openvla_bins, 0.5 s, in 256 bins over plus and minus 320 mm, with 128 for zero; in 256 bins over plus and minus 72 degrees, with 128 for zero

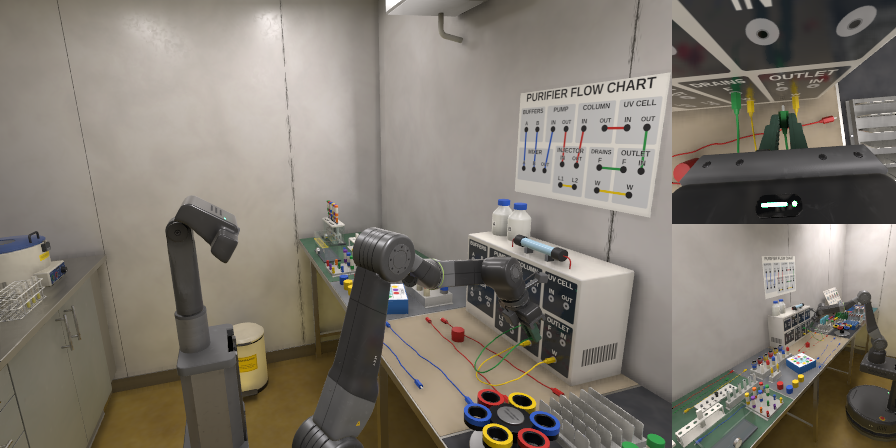R 535 300 1073, 51 80 32, 26 21 -94, 13. Base. Camera 683, -4 -97 -23

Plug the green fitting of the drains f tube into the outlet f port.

135 128 130 128 128 128 0 128 128 128
